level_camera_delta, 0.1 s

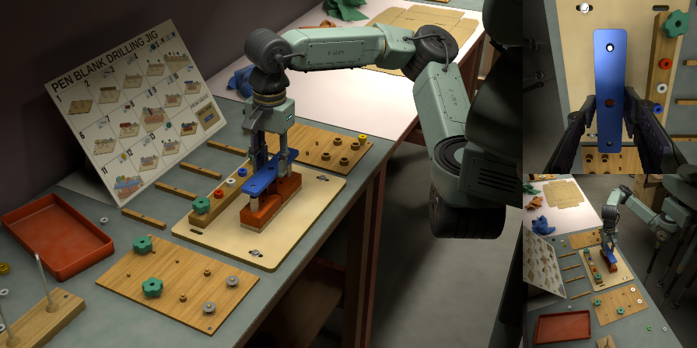R -1 700 1072, 0 100 0, -86 0 51, 37. Base. Camera 1668, -2 56 83, 100 3 0

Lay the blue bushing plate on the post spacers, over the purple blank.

R500507500500500500463
